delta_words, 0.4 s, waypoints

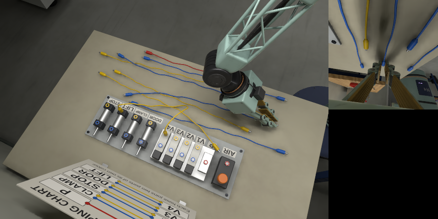R 340 810 270, 66 71 -25, 36 0 93, 12. Camera 839, -7 92 37, 100 8 0

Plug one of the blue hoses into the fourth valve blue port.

R left 7 up 20 near 2 tipaway 2 cw 1 tipleft 3 close 12
